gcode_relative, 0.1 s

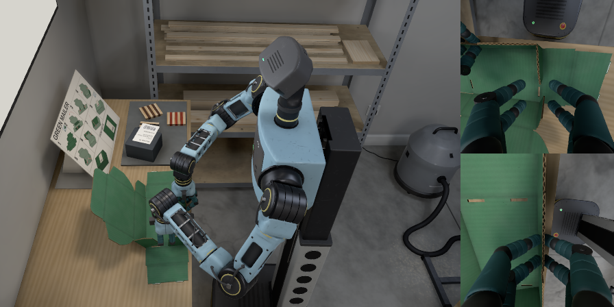R 345 -89 48, 0 0 -100, -99 -11 0, 0, tips 18 0 127, 19 12 128, -19 13 128, -19 0 127. L 394 66 85, 2 -18 -98, -13 98 -18, 34, tips 19 25 131, 19 -25 131, -19 -25 131, -19 25 131. Base. Camera 270 917 1324, -6 -71 -70, -100 2 6

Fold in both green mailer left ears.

T1 M100 (thumb) 0.1 -1.9 1.4
T1 M100 (index) 0.0 3.0 2.5
T1 M100 (middle) 0.0 3.0 2.5
T1 M100 (ring) 0.0 -2.8 2.6
T2 G91 G1 X2.3 Y0.7 Z-8.3 A0.3 B-0.1 C-0.1 S30.8
T2 M100 (thumb) 0.0 -3.0 0.0
T2 M100 (index) 0.0 2.4 0.0
T2 M100 (middle) 0.0 2.7 0.0
T2 M100 (ring) 0.0 -2.7 0.0
